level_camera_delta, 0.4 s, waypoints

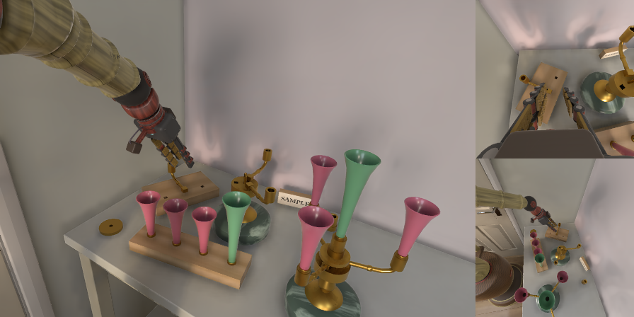R -127 418 768, 30 84 46, 86 -3 -51, 37. Base. Camera 579, 3 47 88, 100 -7 0

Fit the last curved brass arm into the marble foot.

R433547583502490498500
